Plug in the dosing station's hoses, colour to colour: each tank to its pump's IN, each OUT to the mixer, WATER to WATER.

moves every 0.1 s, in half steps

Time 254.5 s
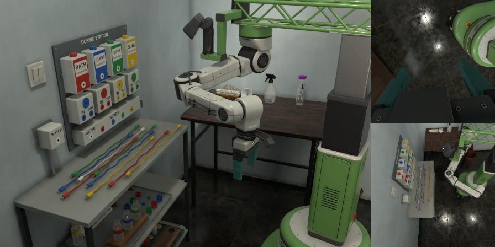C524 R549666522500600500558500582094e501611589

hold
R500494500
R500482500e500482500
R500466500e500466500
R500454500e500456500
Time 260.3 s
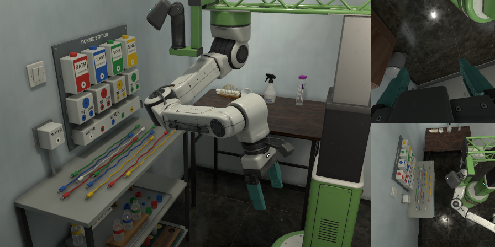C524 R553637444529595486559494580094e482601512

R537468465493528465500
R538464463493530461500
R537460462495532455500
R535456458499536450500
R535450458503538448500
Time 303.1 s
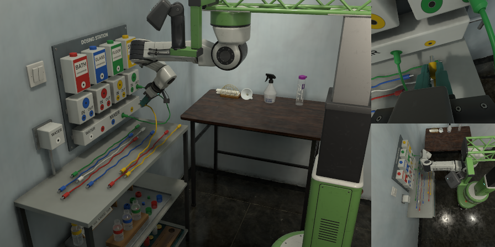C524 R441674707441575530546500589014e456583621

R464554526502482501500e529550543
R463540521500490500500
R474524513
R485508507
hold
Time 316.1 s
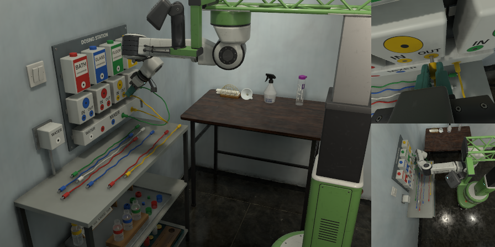C524 R425655698439575526539500592014e450575608

R483498507
R479498509502502501500e499498504
R477498511502502504500e501496508
R475498511
R470496515503500507500
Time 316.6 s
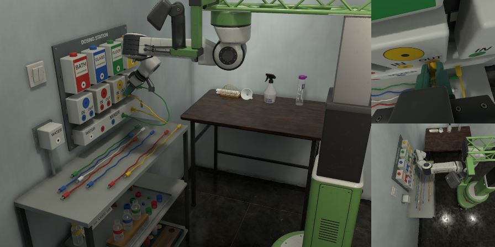C524 R422655699439575526539500592014e451575610

R468496514
R468496514507502507500
hold
hold
hold
hold
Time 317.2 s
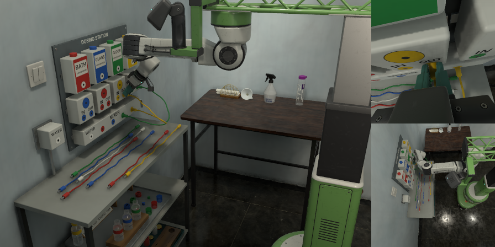C524 R421655699440575526540500592014e451575610

R477498511504500508500
R484498508
R492498504504502505500
R499500502503502502500
R500500500
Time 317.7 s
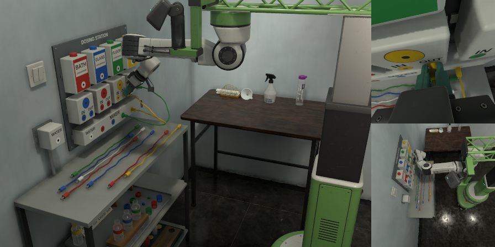C524 R421655699439575526540500592014e450575609

R502500501502500501500
hold
hold
R502500501500500500510
R502500501500500500509
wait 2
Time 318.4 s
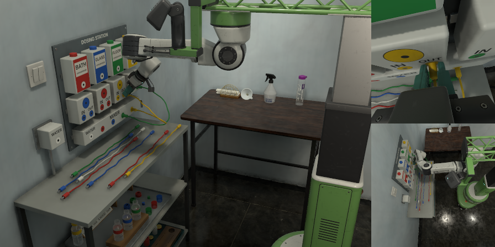C524 R422655699438574527540500592019e450576609

hold
hold
hold
Re496524488
Re495546477
Re496552475
